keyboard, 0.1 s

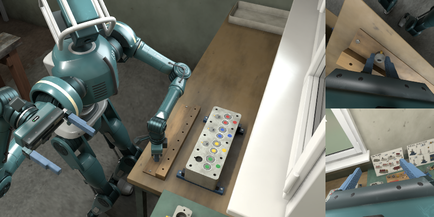R -191 554 410, 85 27 -45, -47 2 -88, 110. L -3 1109 789, 0 100 0, -1 0 100, 29. Base. Camera 1142, 2 71 70, 100 -2 0

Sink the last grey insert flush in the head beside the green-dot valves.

L> r3 x7
